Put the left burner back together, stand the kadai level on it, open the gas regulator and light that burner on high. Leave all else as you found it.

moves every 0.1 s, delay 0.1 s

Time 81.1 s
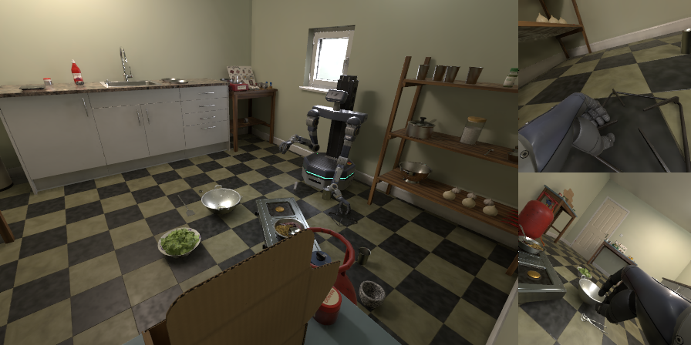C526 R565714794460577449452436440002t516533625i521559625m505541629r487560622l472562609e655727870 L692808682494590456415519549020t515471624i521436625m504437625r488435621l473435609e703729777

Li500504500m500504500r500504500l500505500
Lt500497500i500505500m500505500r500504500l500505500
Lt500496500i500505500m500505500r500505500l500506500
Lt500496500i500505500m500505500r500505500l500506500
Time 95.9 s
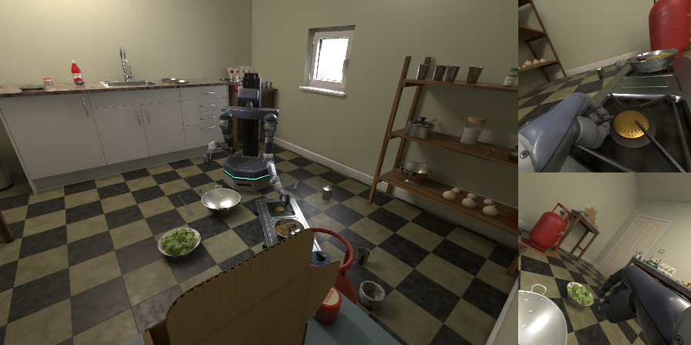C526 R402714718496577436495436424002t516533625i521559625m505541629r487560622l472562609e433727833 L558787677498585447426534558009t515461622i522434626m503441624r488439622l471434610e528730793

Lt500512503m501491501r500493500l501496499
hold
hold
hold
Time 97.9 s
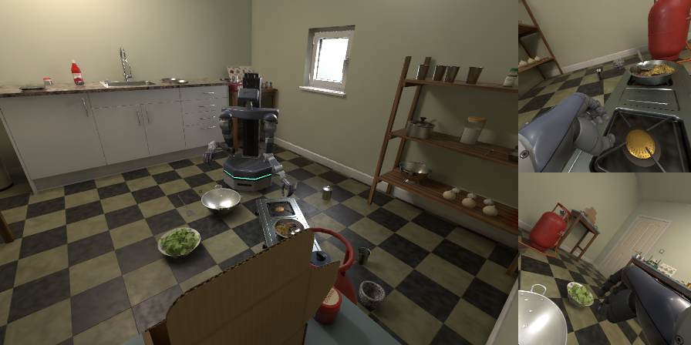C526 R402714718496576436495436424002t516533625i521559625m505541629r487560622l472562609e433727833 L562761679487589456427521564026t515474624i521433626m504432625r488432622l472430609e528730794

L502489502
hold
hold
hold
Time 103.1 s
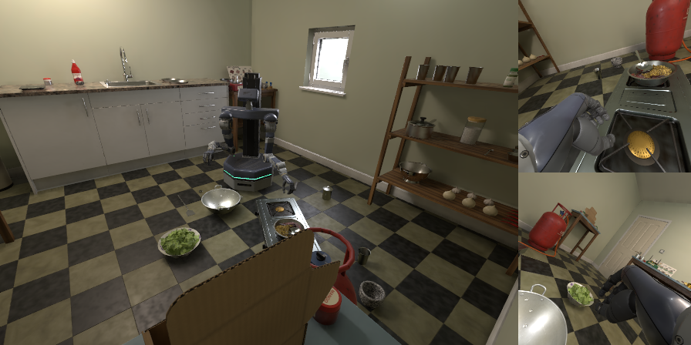C526 R402714718496577436495436424002t516533625i521559625m505541629r487560622l472562609e433727833 L563758680485590458427519566026t515474624i521433626m504432625r488432622l472430609e528730793

hold
hold
hold
hold
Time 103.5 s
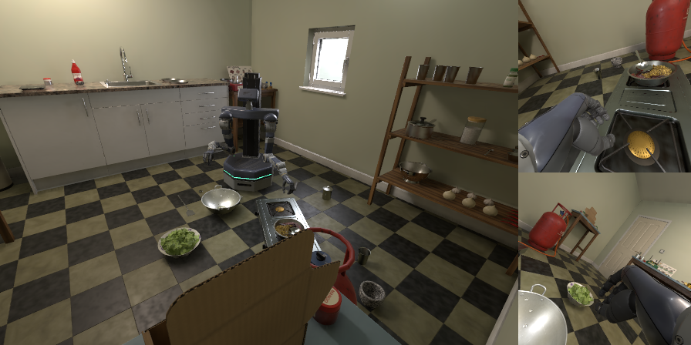C526 R402714718496577436495436424002t516533625i521559625m505541629r487560622l472562609e433727833 L563758680485590458427519566026t515474624i521433626m504432625r488432622l472430609e528730793

hold
hold
hold
hold
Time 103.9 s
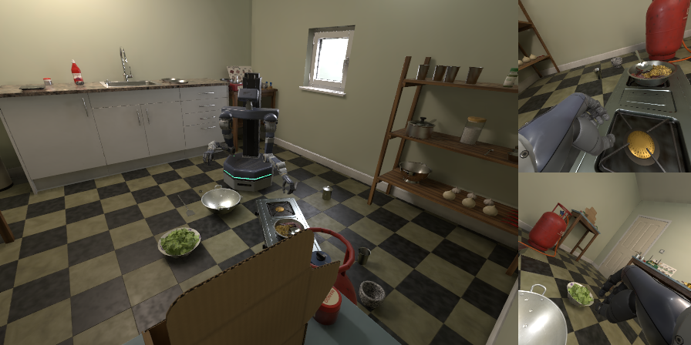C526 R402714718496577436495436424002t516533625i521559625m505541629r487560622l472562609e433727833 L563758680485590458427519566026t515474624i521433626m504432625r488432622l472430609e528730793

hold
hold
hold
hold
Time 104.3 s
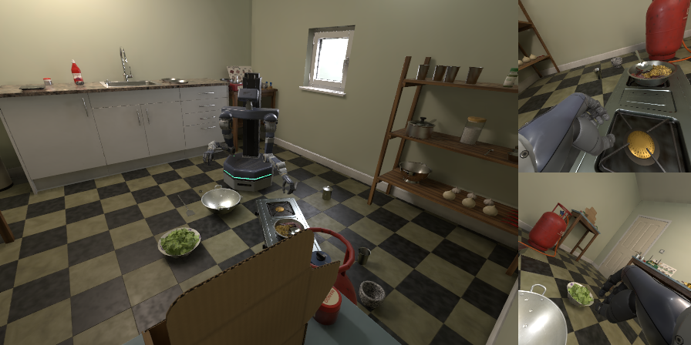C526 R402714718496577436495436424002t516533625i521559625m505541629r487560622l472562609e433727833 L563758680485590458427519566026t515474624i521433626m504432625r488432622l472430609e528730793

hold
hold
hold
hold
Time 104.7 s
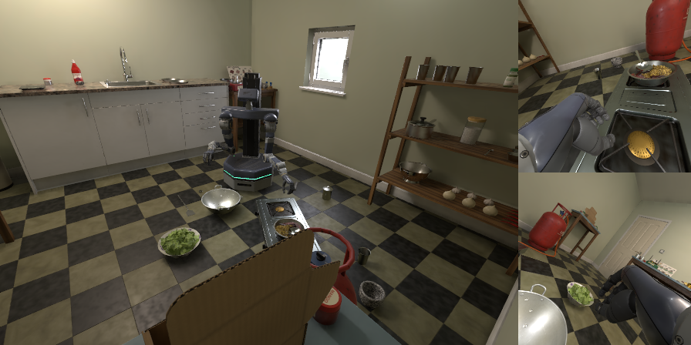C526 R402714718496577436495436424002t516533625i521559625m505541629r487560622l472562609e433727833 L563758680485590458427519566026t515474624i521433626m504432625r488432622l472430609e528730793

hold
hold
hold
hold
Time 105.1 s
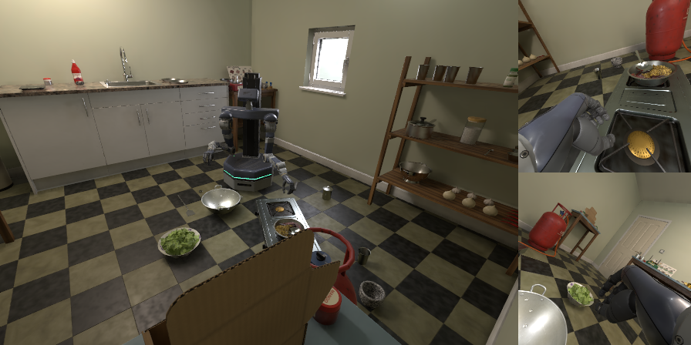C526 R402714718496577436495436424002t516533625i521559625m505541629r487560622l472562609e433727833 L563758680485590458427519566026t515474624i521433626m504432625r488432622l472430609e528730793

hold
hold
hold
hold
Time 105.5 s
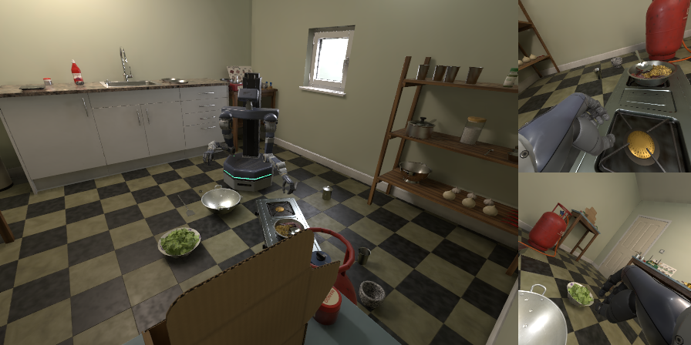C526 R402714718496577436495436424002t516533625i521559625m505541629r487560622l472562609e433727833 L563758680485590458427519566026t515474624i521433626m504432625r488432622l472430609e528730793

hold
hold
hold
hold
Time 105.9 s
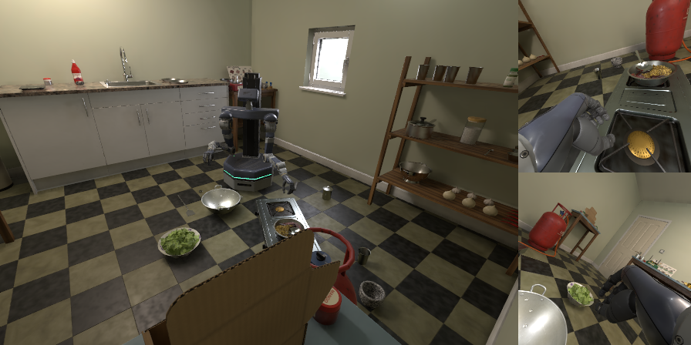C526 R402714718496577436495436424002t516533625i521559625m505541629r487560622l472562609e433727833 L563758680485590458427519566026t515474624i521433626m504432625r488432622l472430609e528730793

hold
hold
hold
hold
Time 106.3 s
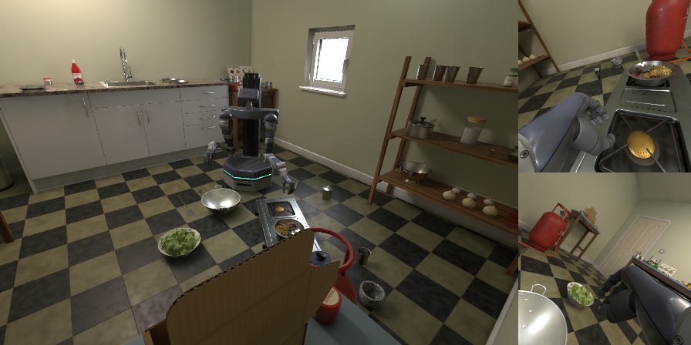C526 R402714718496577436495436424002t516533625i521559625m505541629r487560622l472562609e433727833 L563758680485590458427519566026t515474624i521433626m504432625r488432622l472430609e528730793

hold
hold
hold
hold
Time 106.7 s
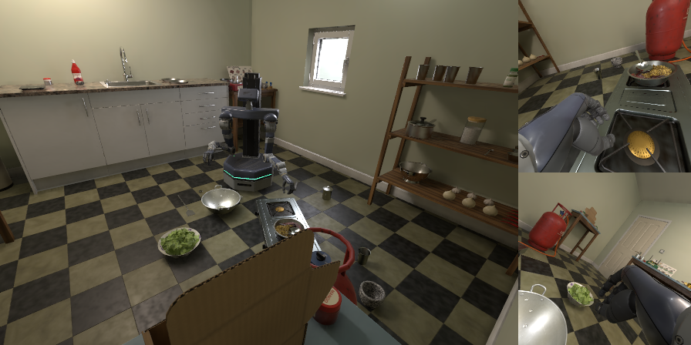C526 R402714718496577436495436424002t516533625i521559625m505541629r487560622l472562609e433727833 L563758680485590458427519566026t515474624i521433626m504432625r488432622l472430609e528730793

hold
hold
hold
hold
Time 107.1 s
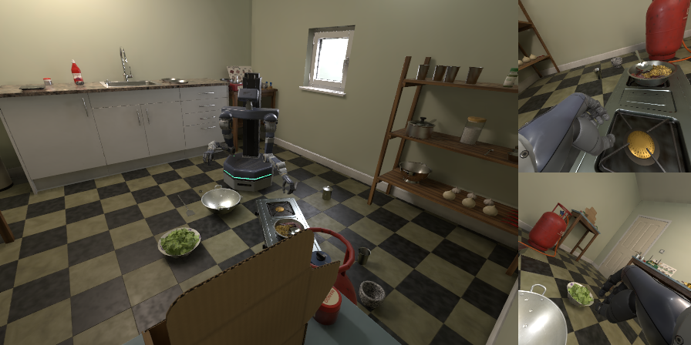C526 R402714718496577436495436424002t516533625i521559625m505541629r487560622l472562609e433727833 L563758680485590458427519566026t515474624i521433626m504432625r488432622l472430609e528730793

hold
hold
hold
hold
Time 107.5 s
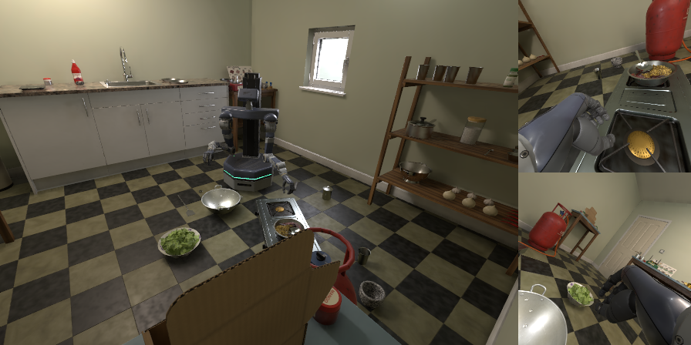C526 R402714718496577436495436424002t516533625i521559625m505541629r487560622l472562609e433727833 L563758680485590458427519566026t515474624i521433626m504432625r488432622l472430609e528730793

hold
hold
hold
hold
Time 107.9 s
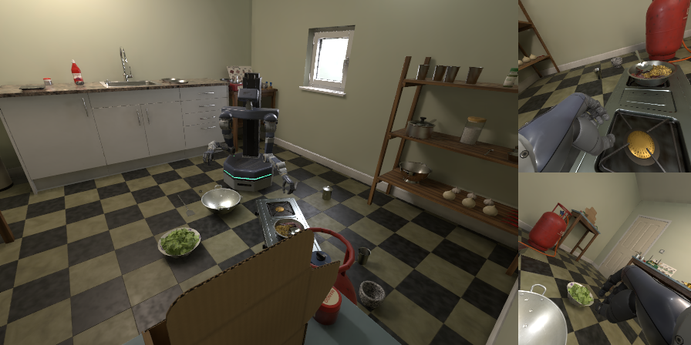C526 R402714718496577436495436424002t516533625i521559625m505541629r487560622l472562609e433727833 L563758680485590458427519566026t515474624i521433626m504432625r488432622l472430609e528730793

hold
hold
hold
hold
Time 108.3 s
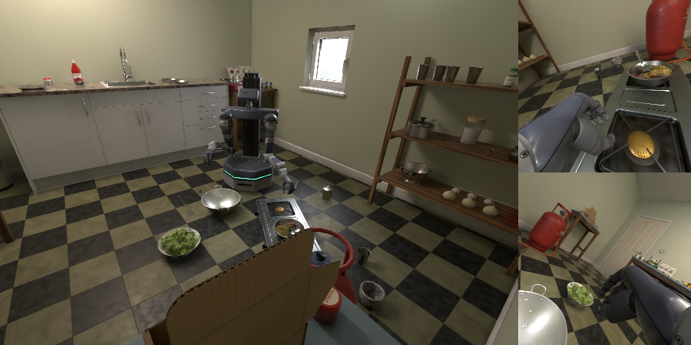C526 R402714718496577436495436424002t516533625i521559625m505541629r487560622l472562609e433727833 L563758680485590458427519566026t515474624i521433626m504432625r488432622l472430609e528730793

hold
hold
hold
hold
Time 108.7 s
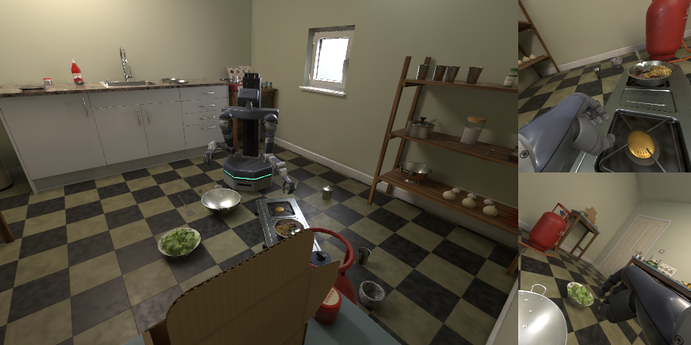C526 R402714718496577436495436424002t516533625i521559625m505541629r487560622l472562609e433727833 L563758680485590458427519566026t515474624i521433626m504432625r488432622l472430609e528730793

hold
hold
hold
hold
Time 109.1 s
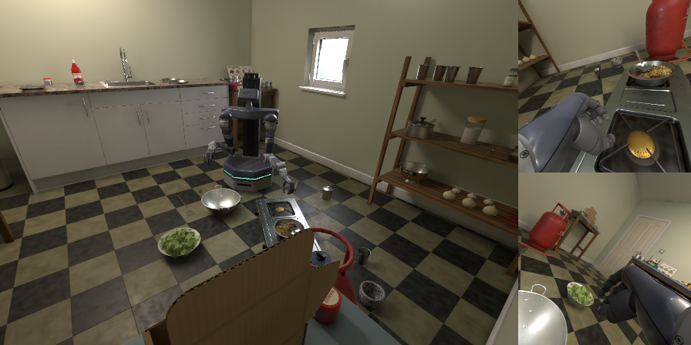C526 R402714718496577436495436424002t516533625i521559625m505541629r487560622l472562609e433727833 L563758680485590458427519566026t515474624i521433626m504432625r488432622l472430609e528730793

hold
hold
hold
hold
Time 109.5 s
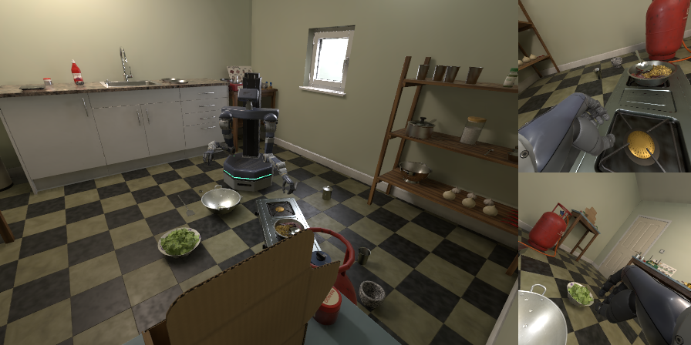C526 R402714718496577436495436424002t516533625i521559625m505541629r487560622l472562609e433727833 L563758680485590458427519566026t515474624i521433626m504432625r488432622l472430609e528730793

hold
hold
hold
hold
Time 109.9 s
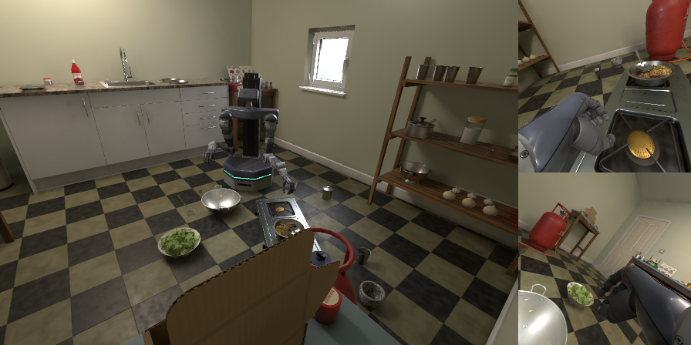C526 R402714718496577436495436424002t516533625i521559625m505541629r487560622l472562609e433727833 L563758680485590458427519566026t515474624i521433626m504432625r488432622l472430609e528730793

hold
hold
hold
hold
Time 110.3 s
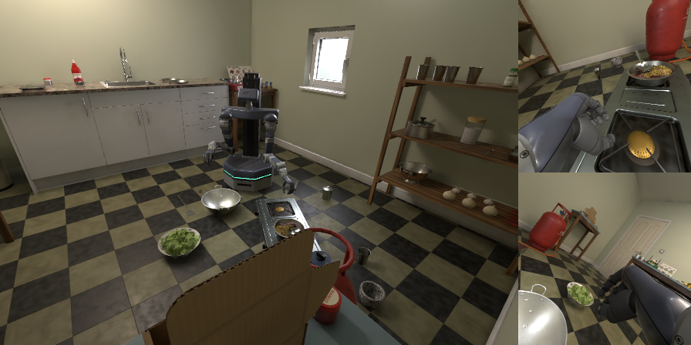C526 R402714718496577436495436424002t516533625i521559625m505541629r487560622l472562609e433727833 L563758680485590458427519566026t515474624i521433626m504432625r488432622l472430609e528730793

hold
hold
hold
hold
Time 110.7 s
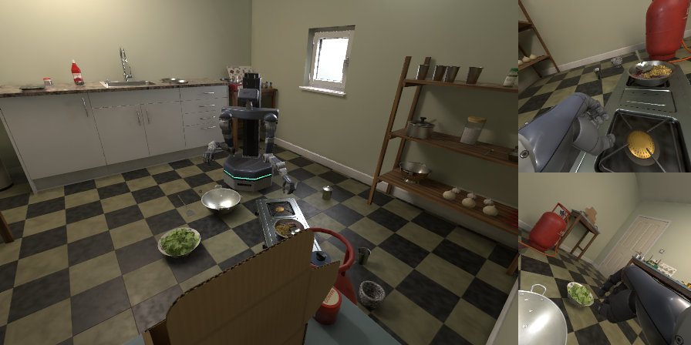C526 R402714718496577436495436424002t516533625i521559625m505541629r487560622l472562609e433727833 L563758680485590458427519566026t515474624i521433626m504432625r488432622l472430609e528730793

hold
hold
hold
hold
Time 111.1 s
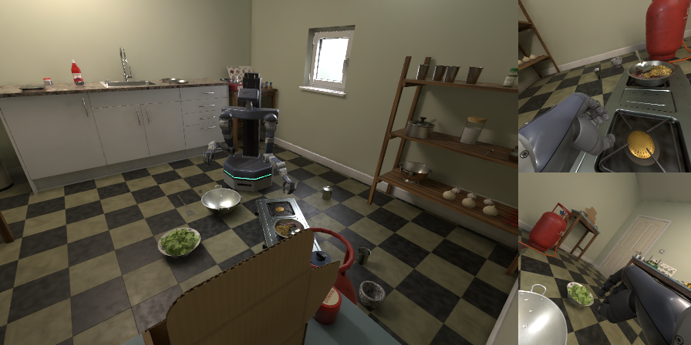C526 R402714718496577436495436424002t516533625i521559625m505541629r487560622l472562609e433727833 L563758680485590458427519566026t515474624i521433626m504432625r488432622l472430609e528730793

hold
hold
hold
hold
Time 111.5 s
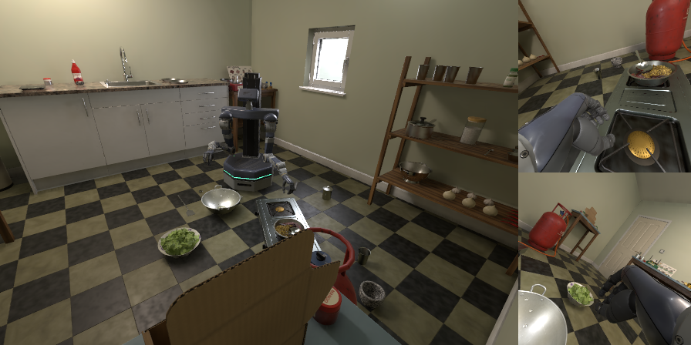C526 R402714718496577436495436424002t516533625i521559625m505541629r487560622l472562609e433727833 L563758680485590458427519566026t515474624i521433626m504432625r488432622l472430609e528730793

hold
hold
hold
hold
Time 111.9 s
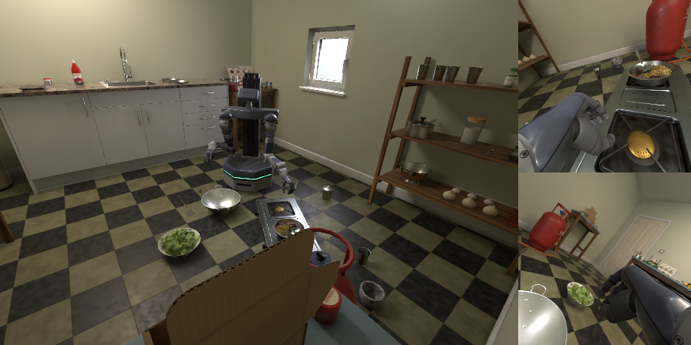C526 R402714718496577436495436424002t516533625i521559625m505541629r487560622l472562609e433727833 L563758680485590458427519566026t515474624i521433626m504432625r488432622l472430609e528730793

hold
hold
hold
hold
